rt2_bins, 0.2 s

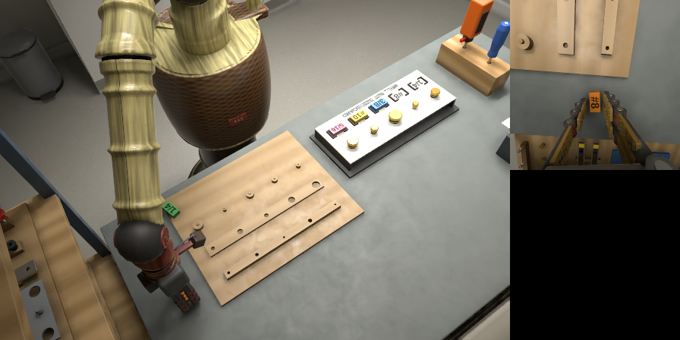R 656 -337 27, 0 1 -100, 97 22 0, 32. Base. Camera 1026 -256 891, -55 19 -81, 45 89 -9

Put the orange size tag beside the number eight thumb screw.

0 128 128 128 128 128 128 253 128 128 128
